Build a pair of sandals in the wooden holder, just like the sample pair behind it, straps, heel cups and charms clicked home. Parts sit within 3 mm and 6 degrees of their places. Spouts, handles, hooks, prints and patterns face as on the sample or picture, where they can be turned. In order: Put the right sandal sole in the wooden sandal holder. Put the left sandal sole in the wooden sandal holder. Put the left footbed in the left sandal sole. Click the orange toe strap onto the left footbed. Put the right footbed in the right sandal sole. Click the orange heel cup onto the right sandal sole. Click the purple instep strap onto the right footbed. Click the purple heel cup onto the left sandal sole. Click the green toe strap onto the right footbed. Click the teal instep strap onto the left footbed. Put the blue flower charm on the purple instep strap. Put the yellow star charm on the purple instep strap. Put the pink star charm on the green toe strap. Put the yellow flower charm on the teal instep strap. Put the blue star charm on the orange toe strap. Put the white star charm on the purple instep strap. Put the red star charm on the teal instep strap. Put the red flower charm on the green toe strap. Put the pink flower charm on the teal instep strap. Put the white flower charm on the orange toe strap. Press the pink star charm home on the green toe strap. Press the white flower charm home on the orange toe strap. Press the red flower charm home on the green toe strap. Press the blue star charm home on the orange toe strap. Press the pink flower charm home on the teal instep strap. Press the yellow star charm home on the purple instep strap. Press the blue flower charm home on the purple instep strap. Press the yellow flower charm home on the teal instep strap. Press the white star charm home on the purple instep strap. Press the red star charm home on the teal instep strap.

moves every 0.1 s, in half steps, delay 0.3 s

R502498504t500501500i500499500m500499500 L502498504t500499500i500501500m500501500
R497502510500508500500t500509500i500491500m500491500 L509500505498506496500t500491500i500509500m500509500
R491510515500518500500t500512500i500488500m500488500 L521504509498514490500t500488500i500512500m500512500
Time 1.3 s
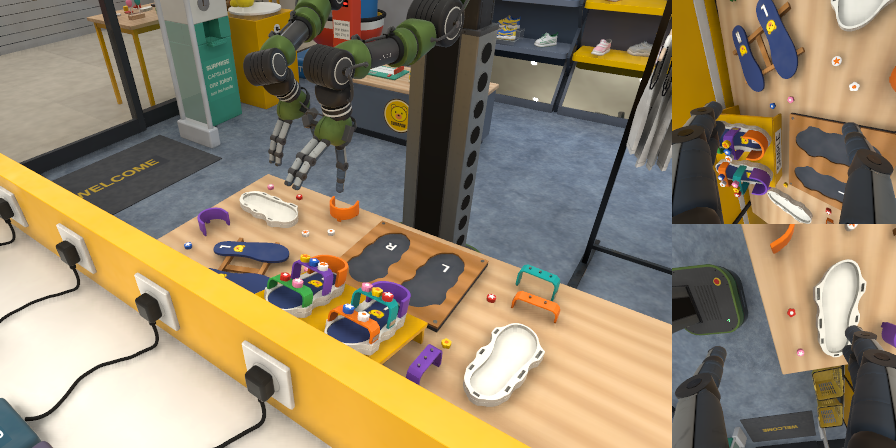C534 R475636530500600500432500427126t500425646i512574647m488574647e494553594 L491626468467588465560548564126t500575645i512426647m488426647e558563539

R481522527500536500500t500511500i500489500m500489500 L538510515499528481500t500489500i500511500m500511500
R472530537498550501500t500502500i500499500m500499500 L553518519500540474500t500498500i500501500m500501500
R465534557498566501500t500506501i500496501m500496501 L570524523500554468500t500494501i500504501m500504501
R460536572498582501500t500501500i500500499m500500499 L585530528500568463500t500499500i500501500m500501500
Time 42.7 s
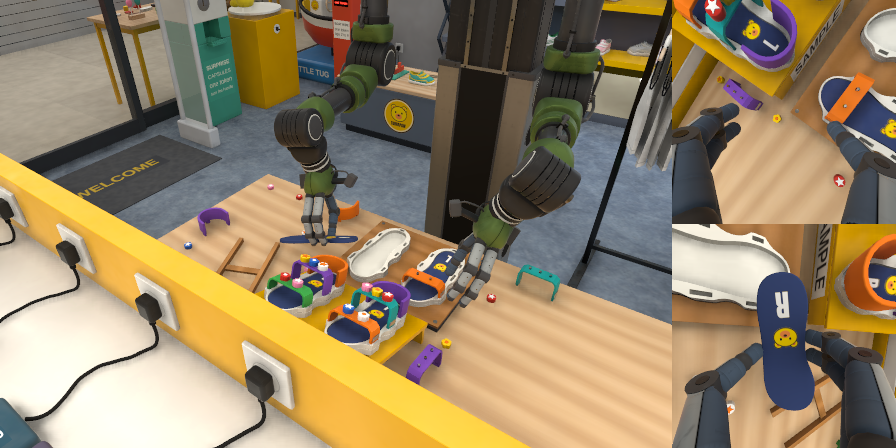C534 R496651457505589454475457413044t500469645i512529647m488531647e524588546 L552641406450584478495522597096t500557645i512444646m488444646e613588481

R580502513519412551500 L496492455566414513500
R580504513526420547500 L491494455565414509500
R579504513532428541500 L489498455566414504500
R569506510533442534500 L486502458565414500500
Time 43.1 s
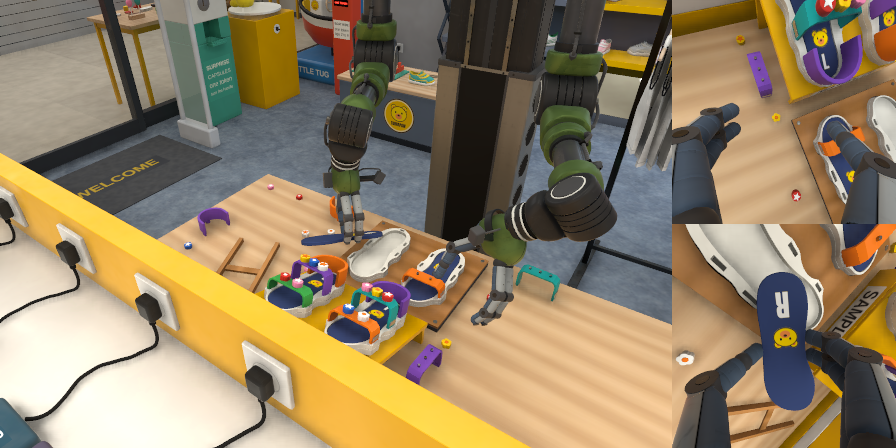C534 R510651459502593462539465415044t500469645i512529647m488531647e526588551 L552640397451586486444481581096t500557645i512444646m488444646e611587474

R557508509530454527500 L484504459563412497500
R538516508521470517500 L479506462562410491500
R521520507513484509500 L473510464561412487500
R508516506505494503500 L466514468559412481500
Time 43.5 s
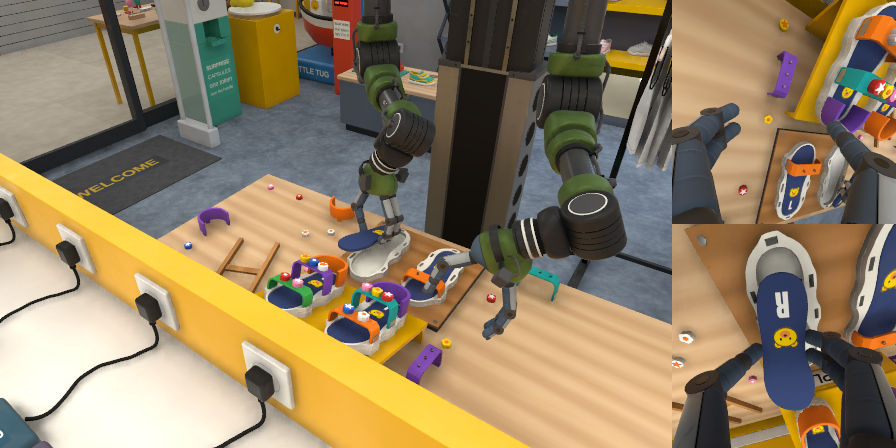C534 R522653461491598480575493434044t500469645i512529647m488531647e527588546 L550641389455589497414458527096t500557645i512444646m488444646e610586469

L463518471556416478500
L458522477549422476500
L459522480541432476500
L463522486533444476500
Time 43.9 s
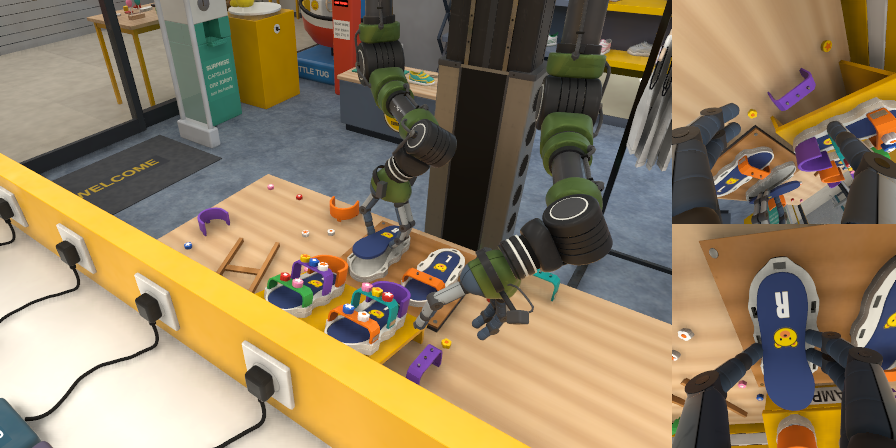C534 R525656462488598485580500440044t500469645i512529647m488531647e527587543 L545644383464593510412470463096t500557645i512444646m488444646e607585465

R501500502 L469522492526456480500
L478524496517470485500
L487524499508482492500
L494518502503492495500
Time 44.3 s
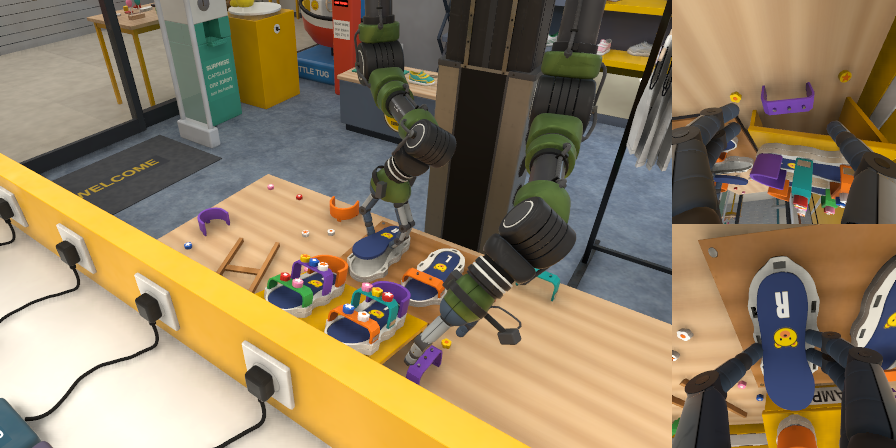C534 R525656462489598485580500440044t500469645i512529647m488531647e527587543 L538648379472594520430494429096t500557645i512444646m488444646e602583458

hold
hold
hold
hold
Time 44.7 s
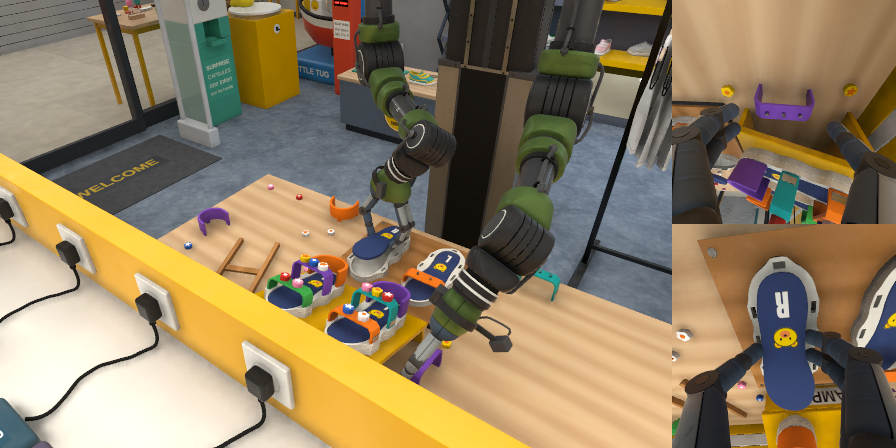C534 R525656462489598485580500440044t500469645i512529647m488531647e527587543 L536652379474594521436500423096t500557645i512444646m488444646e600582457

hold
R499500502 L499498504
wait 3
R499504502
R498510501502498499500
R500512500
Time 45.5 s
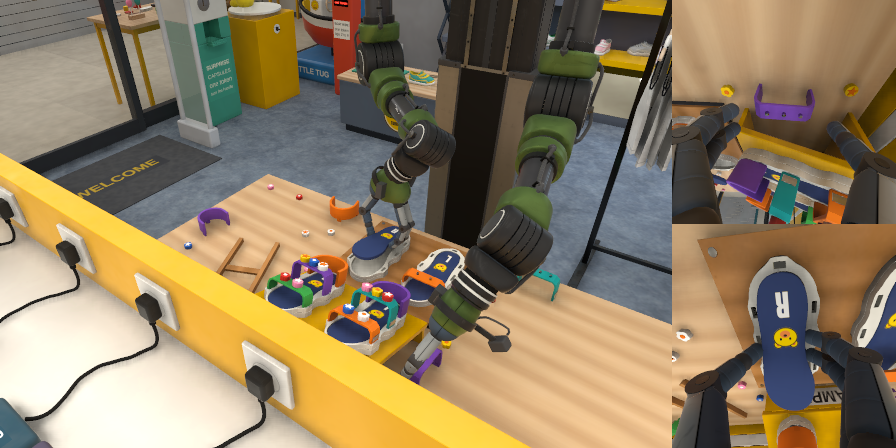C534 R525656462489598485580500440044t500469645i512529647m488531647e527587543 L536652379474594521436500424096t500557645i512444646m488444646e600582457

R500510500
R501508502
R501506504
hold
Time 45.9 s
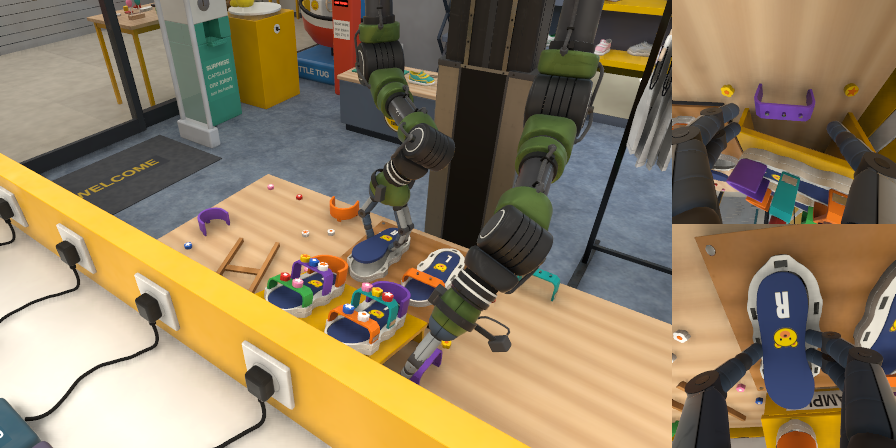C534 R525658462489598486580500440044t500469645i512529647m488531647e528587542 L536652379474594521436500424096t500557645i512444646m488444646e600582457

hold
hold
Rt500507499i500495499m500494499
R499500502t500502500i500498500m500498500
Rt500499500i500501500m500501500
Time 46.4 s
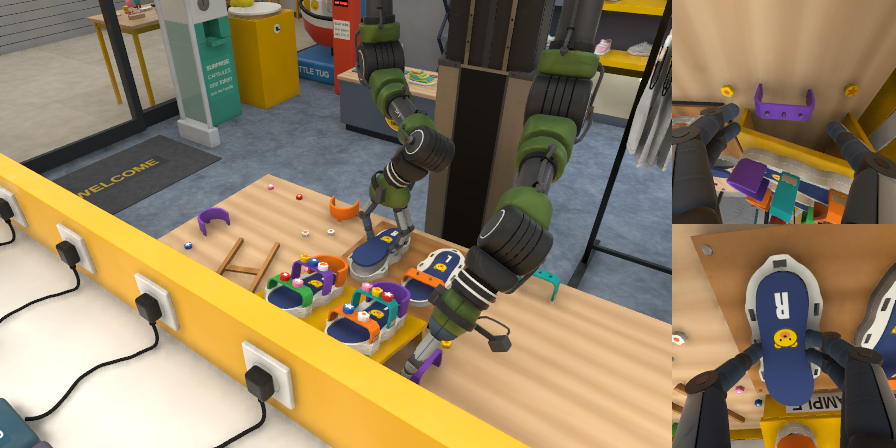C534 R525658462489598486580500440043t500469645i512529647m488531647e528587542 L536652379474594521436500424096t500557645i512444646m488444646e600582457

R499498502t500498500i500502500m500502500
R497490505498500499500t500497500i500504500m500504500
R492482508495500497500t500496500i500505500m500505500
R472484518487496491500t500489500i500513500m500511500
R453488534480490487500t500481500i500519500m500518500
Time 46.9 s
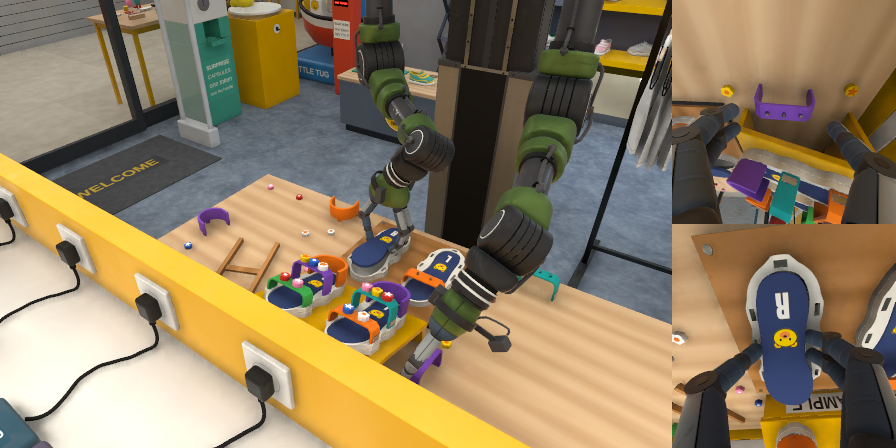C534 R525658462489598486580500440047t500467646i512531647m488532647e527587543 L536652379474594521436500424096t500557645i512444646m488444646e600582457

R438486559481486485500t500483500i500518500m500517500
R436478582488484487500
R440474604502480493500
R449474620515478500500t500498500
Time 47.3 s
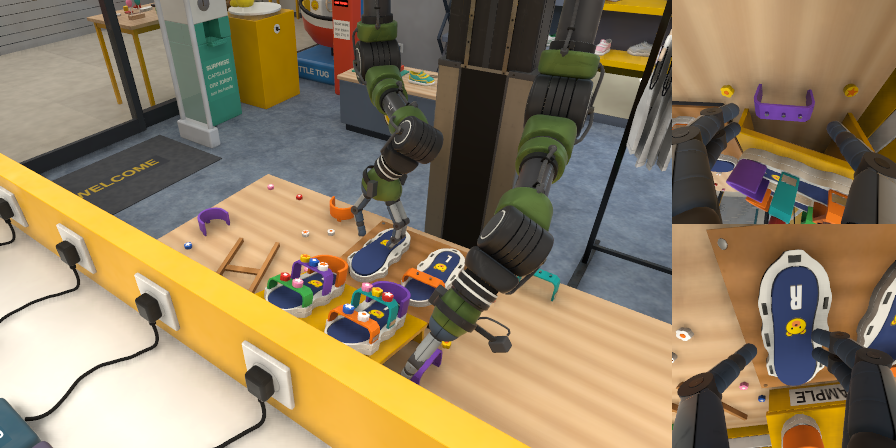C534 R519656465496597477582490443074t500454646i512545647m488545647e525588556 L536652379474594521436500424096t500557645i512444646m488444646e600582457

R458480624524478504500
R465488620529480506500
R475500605529484506500
R483508586527488507500
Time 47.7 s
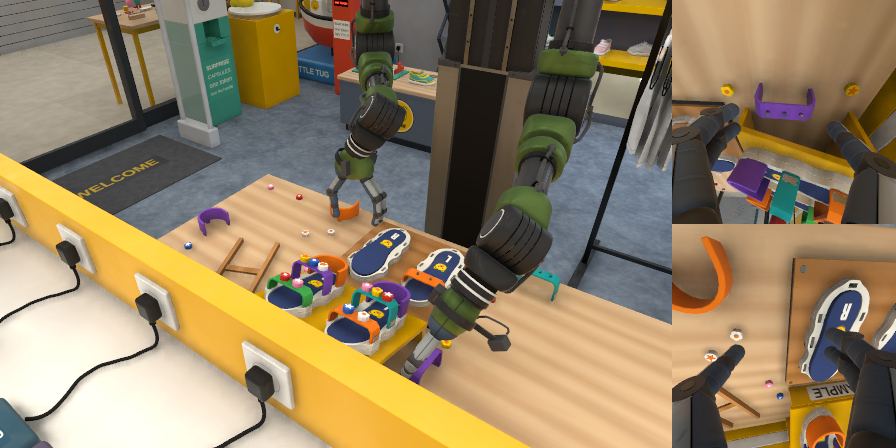C534 R509651484503598480588488454089t500446646i512553647m488553647e527585575 L536652379474594521436500424096t500557645i512444646m488444646e600582457

R491520557518492505500
R497526532511494503500
hold
R501510504
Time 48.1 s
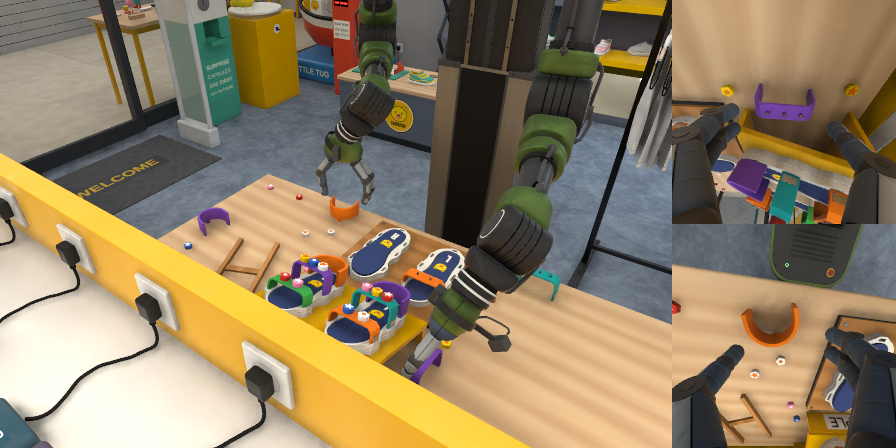C534 R504652502501600497592498462090t500446646i512553647m488553647e529582583 L536652379474594521436500424096t500557645i512444646m488444646e600582457

hold
R501500502 L501498502
hold
R502496499t500499500i500501500
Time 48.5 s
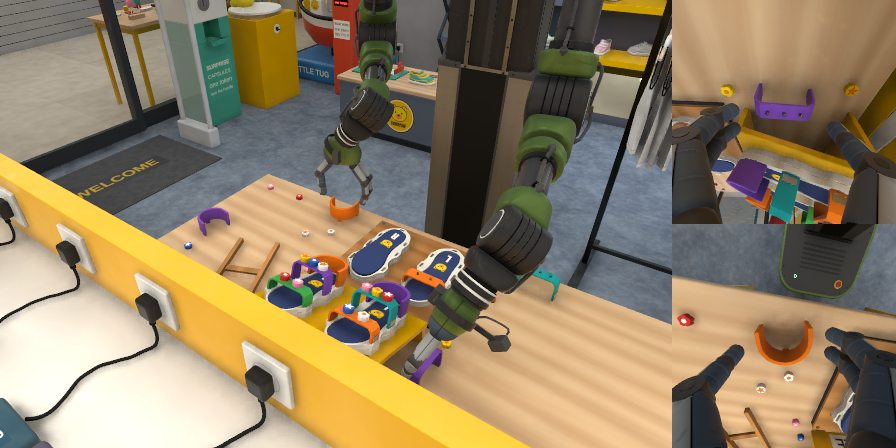C534 R504655505500600500593500463090t500446646i512553647m488553647e529582583 L536652379474594521436500424096t500557645i512444646m488444646e600582457

R504488491500494500500
R509476479502484499500
R514466463505470496500
R522458444507458494500
R532456422507442490500
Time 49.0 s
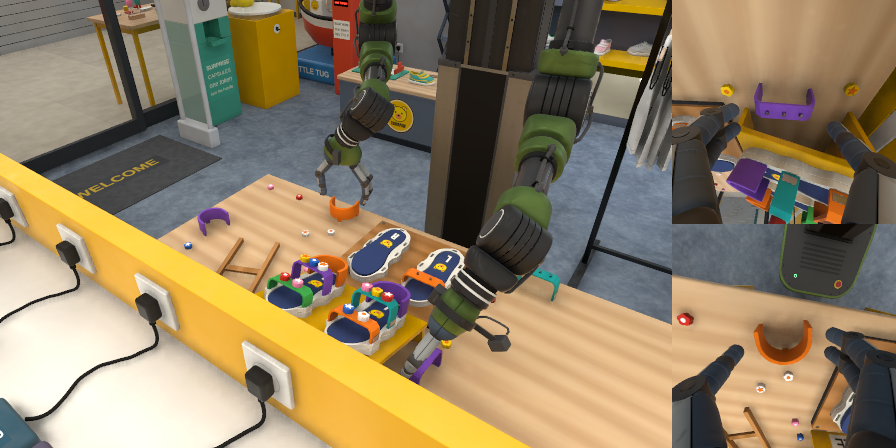C534 R504654504500600500594500465091t500446646i512553647m488553647e528582582 L536652379474594521436500424096t500557645i512444646m488444646e600582457

R541460403508428485500
R549470386507416481500
R555480377506412477500
R553492379504412476500
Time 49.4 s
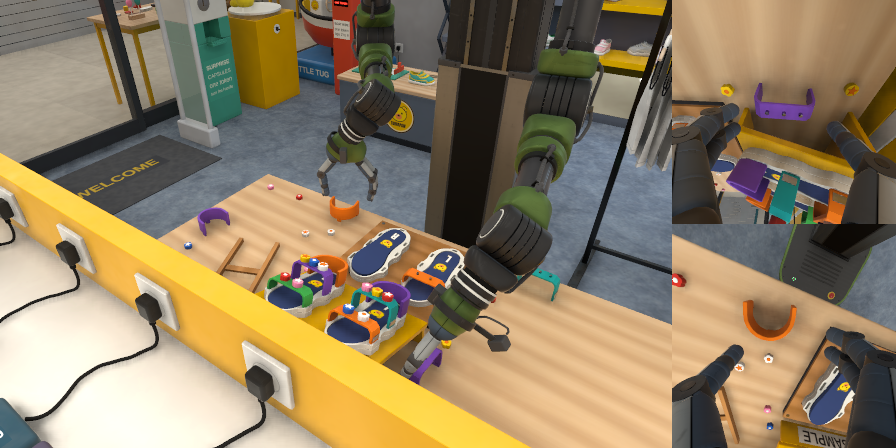C534 R508647493504600505600496493091t500445646i512553647m488553647e526585573 L536652379474594521436500424096t500557645i512444646m488444646e600582457

R550502388502420477500
R542516407500432479500
R534524428499446482500
R523532456498466486500
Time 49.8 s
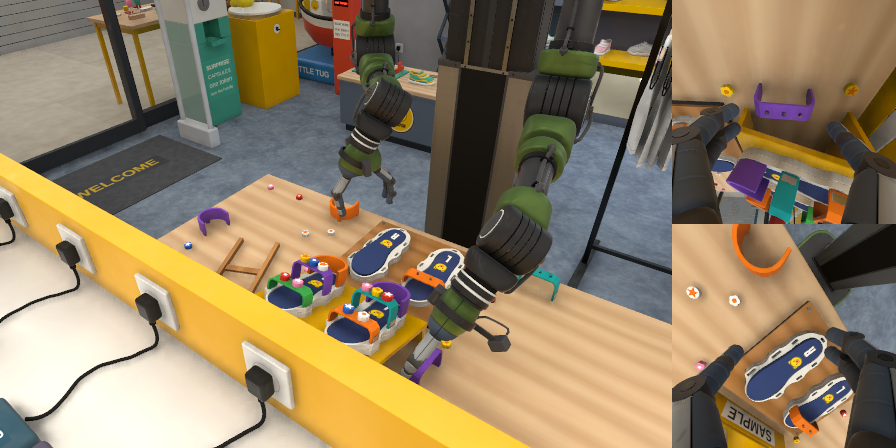C534 R518644471512598514588483545091t500445646i512553647m488553647e526588556 L536652379474594521436500424096t500557645i512444646m488444646e600582457

R511532478498482492500
R505522495
hold
hold
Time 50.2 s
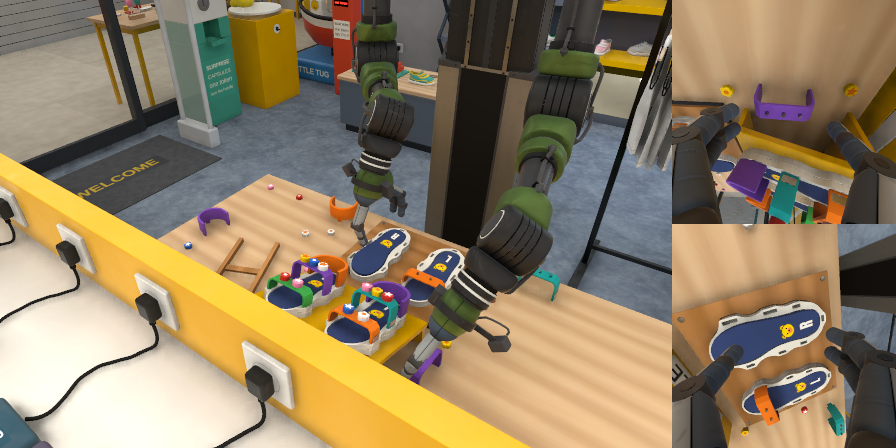C534 R524648458517597519567474569091t500445646i512553647m488553647e526588546 L536652379474594521436500424096t500557645i512444646m488444646e600582457

hold
hold
R494492514501510502500t500502500i500498500m500499500
R488486530500520506500t500505500i500495500m500497500
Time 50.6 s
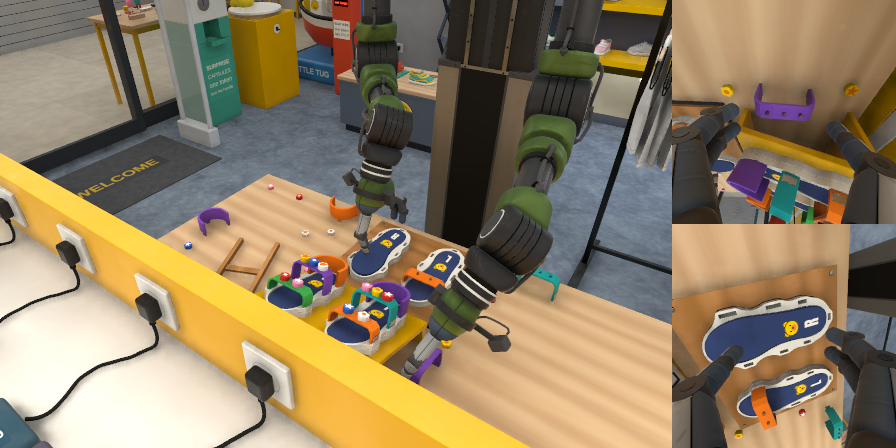C534 R524650458517597519566474571091t500445646i512553647m488553647e526588546 L536652379474594521436500424096t500557645i512444646m488444646e600582457

R481478549499532511500t500501500i500498500m500499500
R475476565500544515500t500499500i500501500m500501500
R466478586499558519500
R458484603498572521500
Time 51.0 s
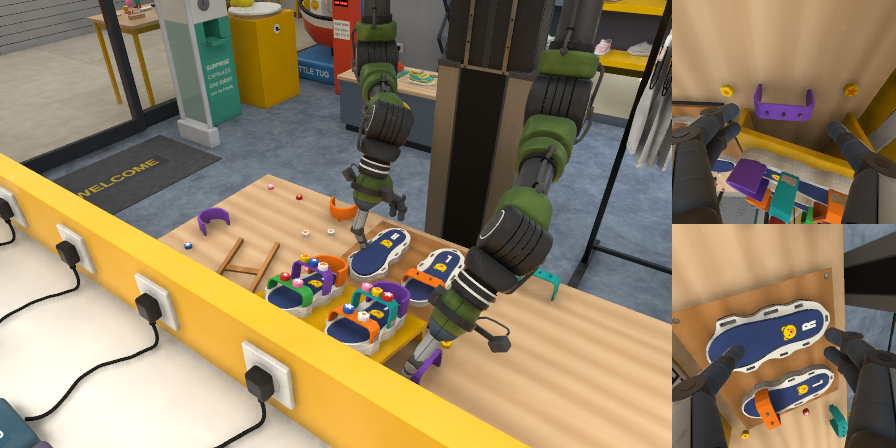C534 R522648462516597517574477563086t500448646i512550647m488552647e526588551 L536652379474594521436500424096t500557645i512444646m488444646e600582457

R452494617496582522500
R450502624496588522500
R451512622495586520500
R455520612494580516500
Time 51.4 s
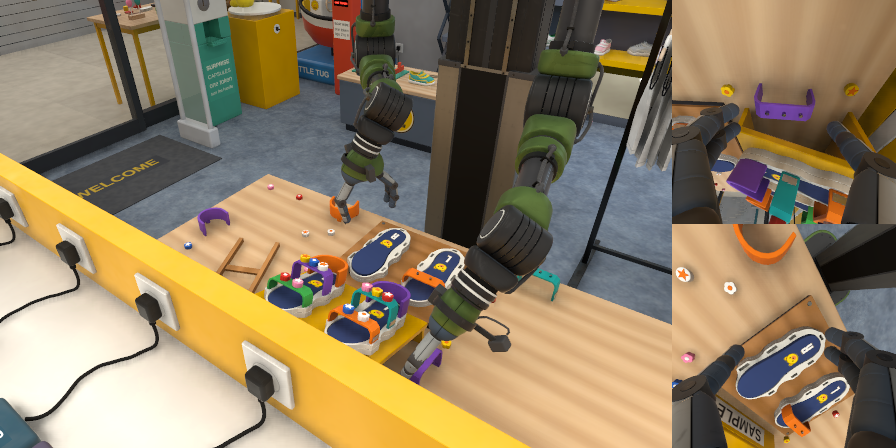C534 R515645479510599510595487527089t500446646i512553647m488553647e526587565 L536652379474594521436500424096t500557645i512444646m488444646e600582457

R462530592493568512500
R471534573493552510500
R482536547496534507500
R492534523
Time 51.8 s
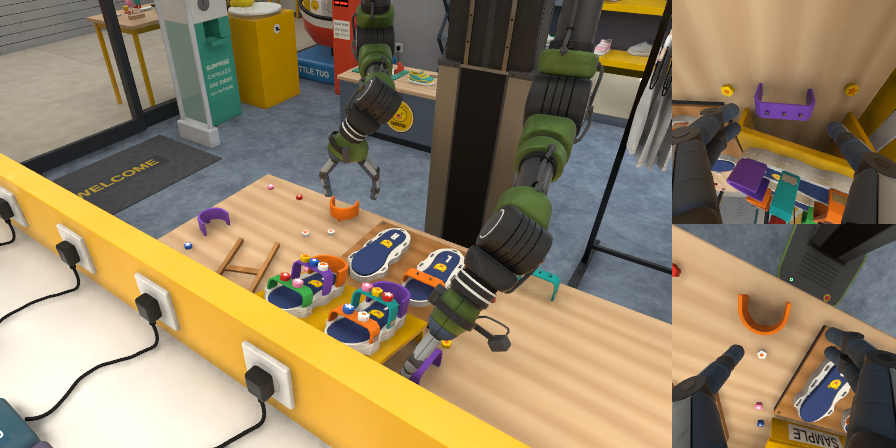C534 R506648499503600502597497478090t500446646i512553647m488553647e528583580 L536652379474594521436500424096t500557645i512444646m488444646e600582457

R498522509501506502500
R501510502
hold
R501500502
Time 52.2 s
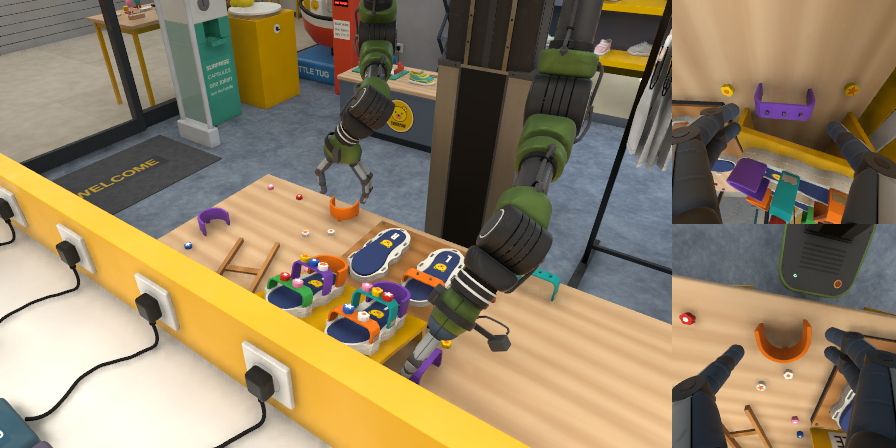C534 R504654505500600500593500463090t500446646i512553647m488553647e529582583 L536652379474594521436500424096t500557645i512444646m488444646e600582457

hold
R501502502t500503500i500496500m500497500
R501516502t500504500i500495500
R500530500m500496500
R500534500t500504500i500495500m500496500
R501530502t500504500i500495500m500496500
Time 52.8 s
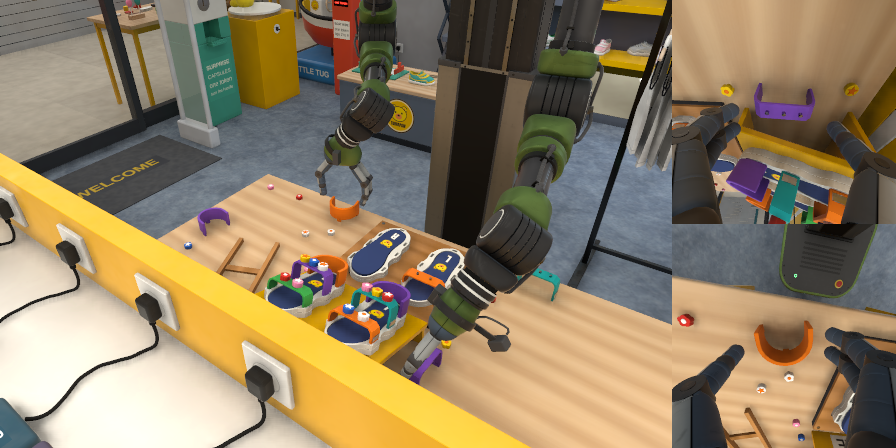C534 R504655505500600500593500463087t500447646i512551647m488552647e529582582 L536652379474594521436500424096t500557645i512444646m488444646e600582457

R501518502t500504500i500495500m500496500
Rt500504500i500495500m500496500
Rt500504500i500495500m500496500
Rt500504500i500495500m500496500
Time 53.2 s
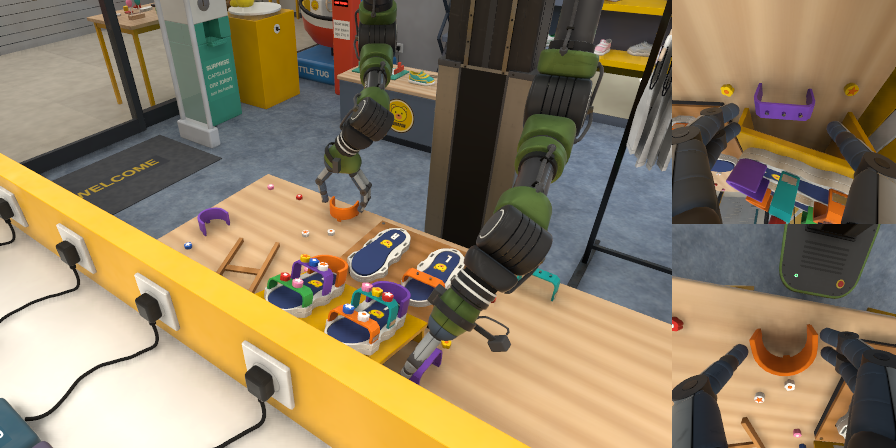C534 R504661505500600500593500463078t500452646i512545647m488548647e529583581 L536652379474594521436500424096t500557645i512444646m488444646e600582457

Rt500504500i500495500m500496500
Rt500499500i500499500m500496500
Ri500501500m500495500
R502498501m500495500
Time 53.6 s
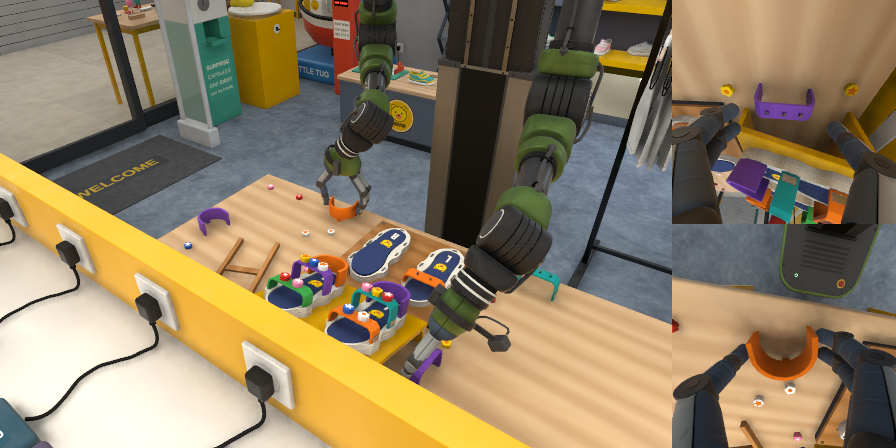C534 R504661505500600500593500463069t500456646i512541647m488542647e529583581 L536652379474594521436500424096t500557645i512444646m488444646e600582457

R502490501m500495500
R502480501498504501500t500501500i500499500m500500499
R506476500492516500500t500505500i500496500m500498500
R514476498484532502500t500509499i500494499m500496499
R522480496478552502500t500510499i500493499m500493499
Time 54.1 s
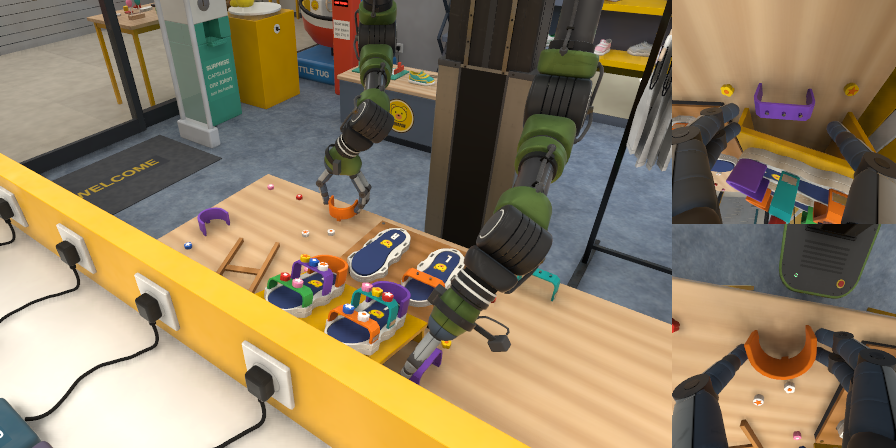C534 R504660505500600500593500462069t500454646i512542647m488539647e529583581 L536652379474594521436500424096t500557645i512444646m488444646e600582457

R525484493475566499500t500508499
R530488489471580494500t500509499i500491499m500491499
R531488485470590488500
R532490481472596483500
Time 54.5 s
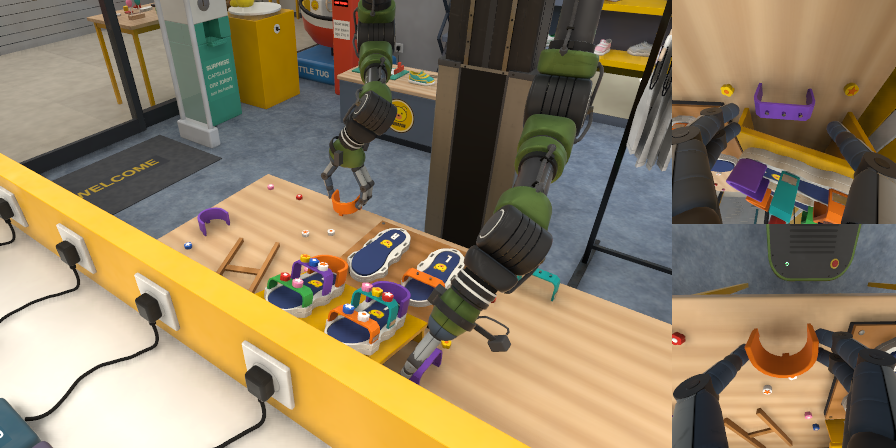C534 R507656503497599488579495439066t500457645i512540646m488539647e528582584 L536652379474594521436500424096t500557645i512444646m488444646e600582457

R531490477477600477500
R530490475480600474500
R528490473486600471500
R527490472489600468500
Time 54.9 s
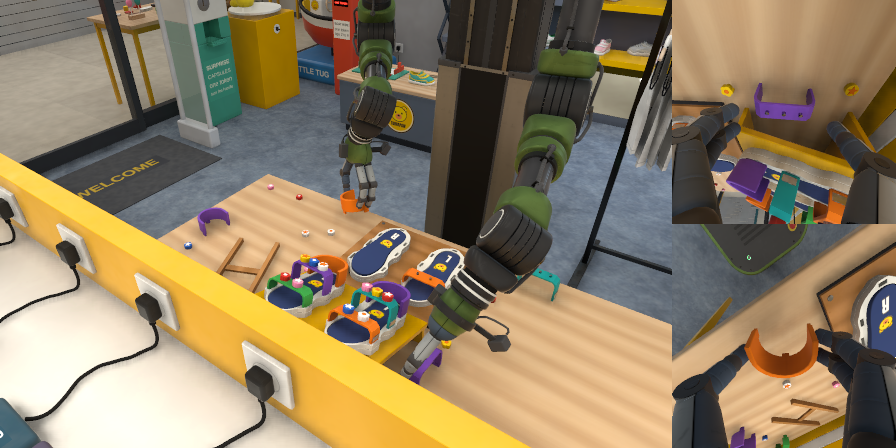C534 R512655500495596473531476408066t500456645i512540646m488539647e529582583 L536652379474594521436500424096t500557645i512444646m488444646e600582457

R527490470492600465500
R526488466498598465500
R525488462502598464500
R524488460507598465500
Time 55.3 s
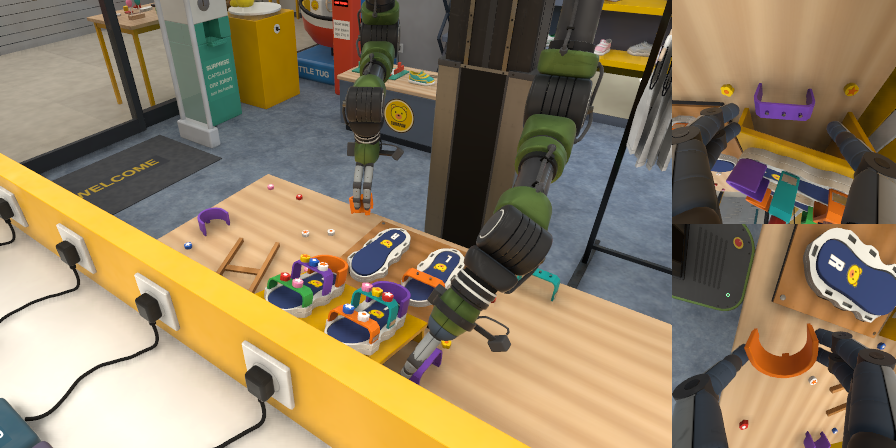C534 R518653494494595469466469411066t500456645i512540646m488539647e531583580 L536652379474594521436500424096t500557645i512444646m488444646e600582457

R526488459508600469500
R527488457511600472500
R529488456513602473500
R529490454516602477500
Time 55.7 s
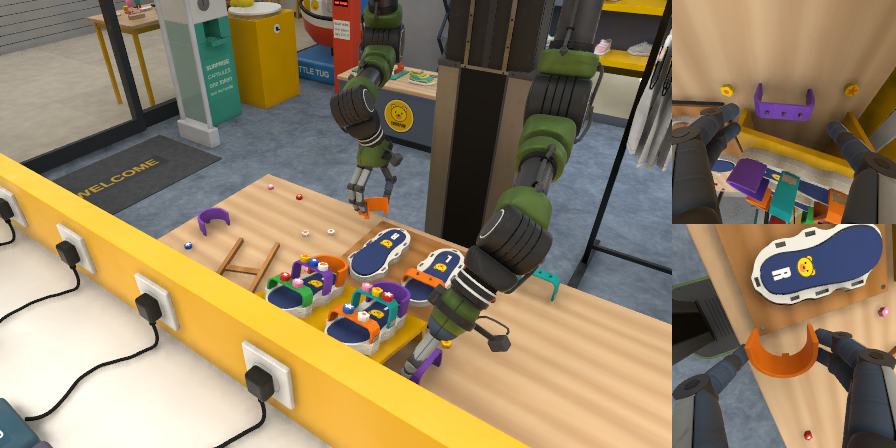C534 R522651487497597475416484448066t500456645i512540646m488539647e532584574 L536652379474594521436500424096t500557645i512444646m488444646e600582457

R529494454517600479500
R529498454517594485500
R525500457518584489500
R521502465517570493500
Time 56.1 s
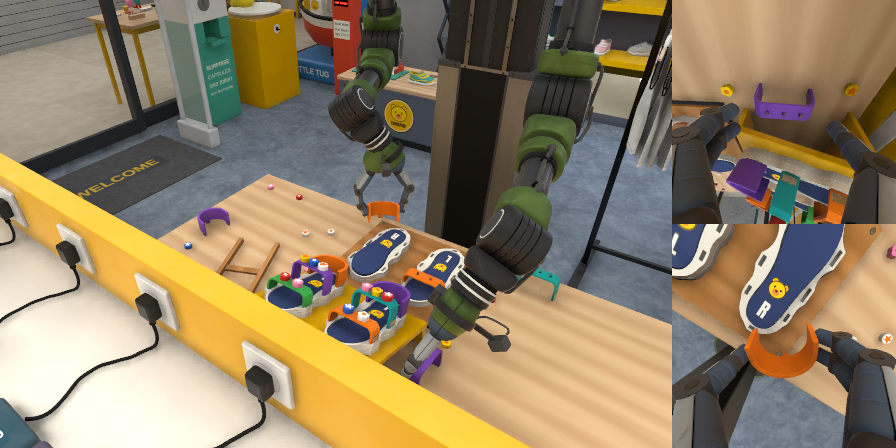C534 R527649478498599486400499508066t500456645i512540646m488539647e531585571 L536652379474594521436500424096t500557645i512444646m488444646e600582457

R517504470513556496500
R514512482510538497500
R508520492506520498500
R504516499502508499500
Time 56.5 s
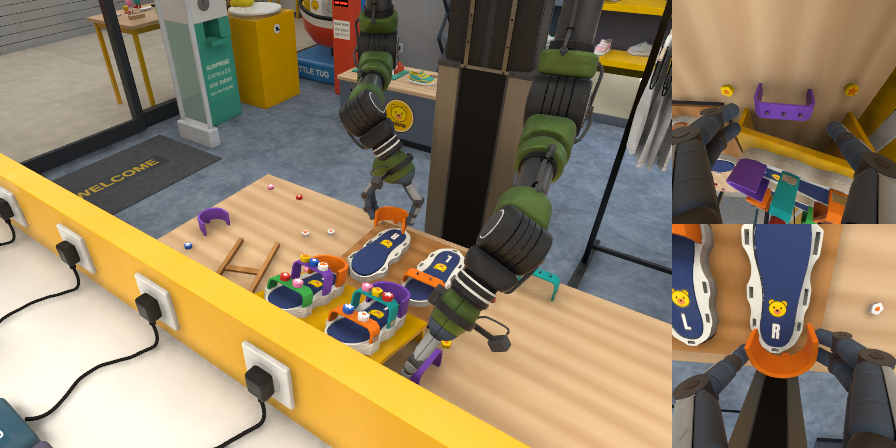C534 R531650471500600498415501552066t500456645i512540646m488539647e528586567 L536652379474594521436500424096t500557645i512444646m488444646e600582457

hold
hold
hold
hold
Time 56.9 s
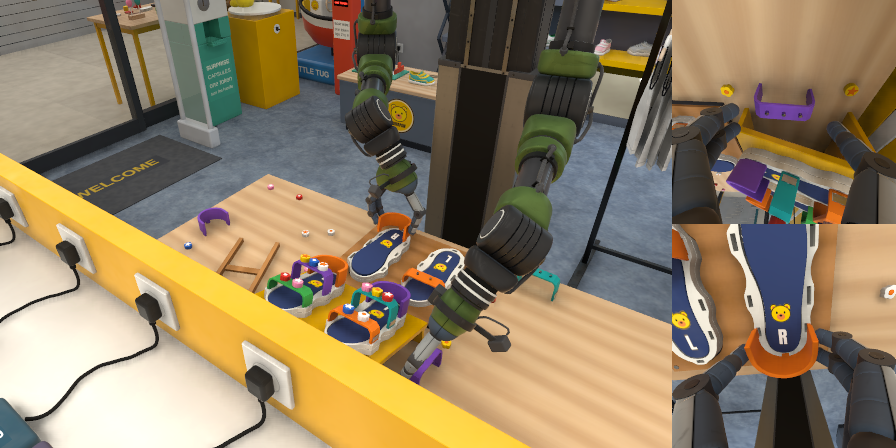C534 R532653470500600500420500560066t500456645i512540646m488539647e527586566 L536652379474594521436500424096t500557645i512444646m488444646e600582457

R499496502503500495500
R498492501510502491500
R496488499518502482500
R496488499523504479500
R496500501518502482500
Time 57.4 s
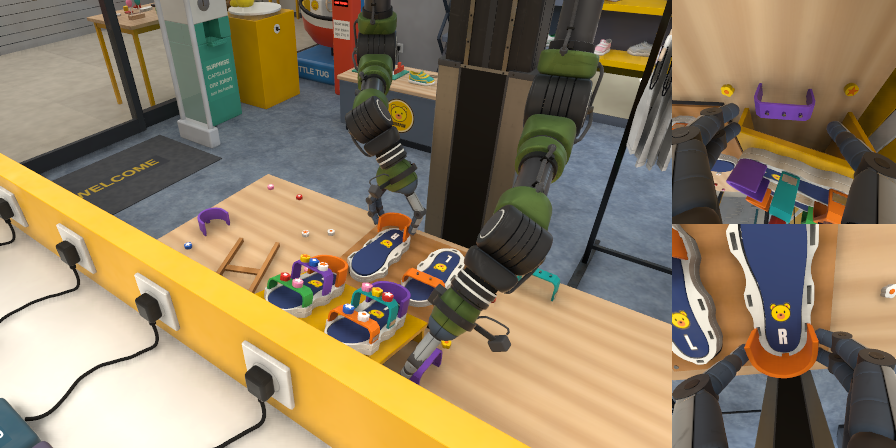C534 R532652470502600501420501560066t500456645i512540646m488539647e528587565 L536652379474594521436500424096t500557645i512444646m488444646e600582457

R499514502
R501516504503500497500
hold
R501500502
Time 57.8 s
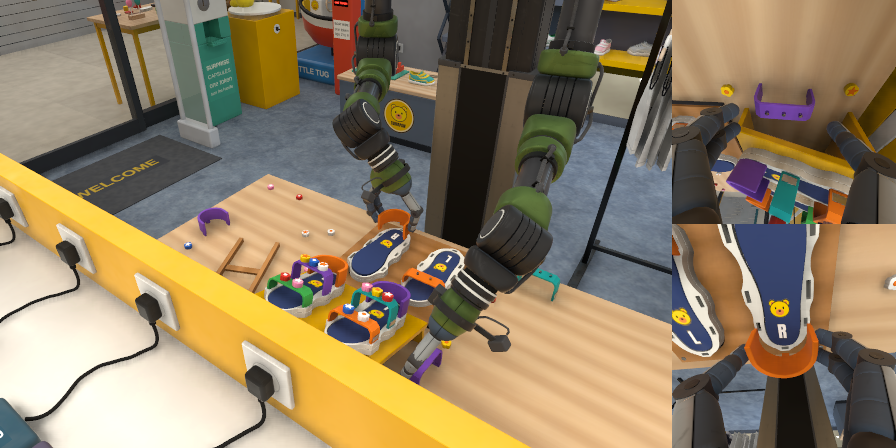C534 R531652470513598513421502562066t500456645i512540646m488539647e527587558 L536652379474594521436500424096t500557645i512444646m488444646e600582457

hold
hold
R500504500 L501520502500498500500t500496500i500505500m500505500
R501508498 L502538501t500495500i500506500m500506500
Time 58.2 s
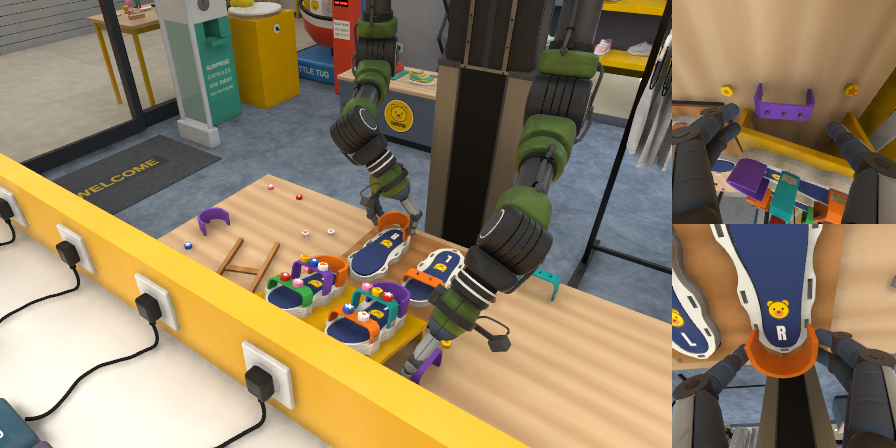C534 R531653470513598513421502562066t500456645i512540646m488539647e527587558 L536652379474594521436500424096t500557645i512444646m488444646e600582457

R502510499 L502544501500498500500t500495500
R502510499 L502536501500498500500t500495500i500506500m500506500
R501510502 L502522501t500495500i500506500m500506500
R501508502 Lt500495500i500506500m500506500
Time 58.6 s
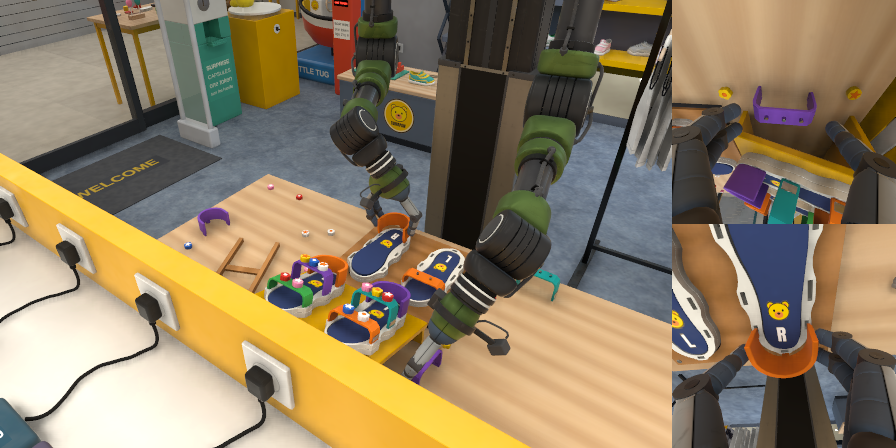C534 R531654470513598513421502562066t500456645i512540646m488539647e527587557 L536656379474594521436500423089t500554645i512448646m488448646e599582456

Lt500495500i500506500m500506500
Lt500495500i500506500m500505500
R501500502 Lt500495500i500505500m500505500
Lt500499500i500501500m500501500
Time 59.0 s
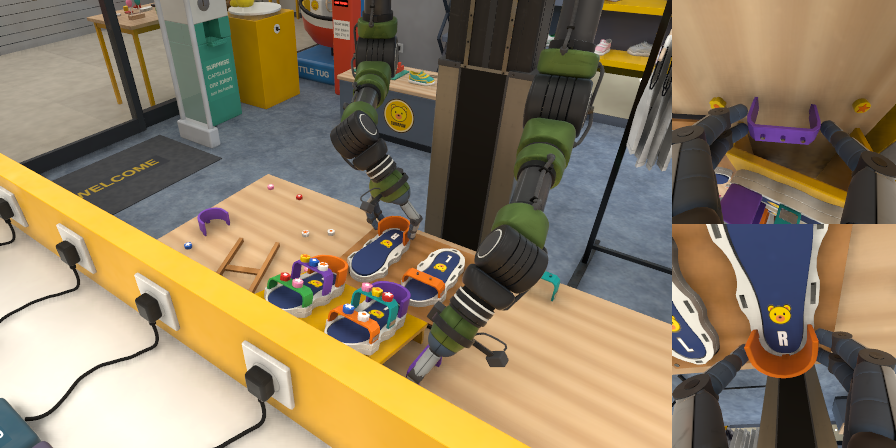C534 R532656470513598514421502562066t500456645i512540646m488539647e527587557 L536660379474594521437500423077t500549645i512454646m488454646e599582455

Lt500496500i500503500m500503500
Lt500492500i500506500m500506500
Lt500490500i500507500m500507500
Rt500514499i500488499m500488499
R501502502t500530493i500476496m500476495 Lt500490500i500508500m500508500
R501508502t500547483i500463490m500463489
R501516502t500551479i500460487m500460486
R499524502i500458486m500458485
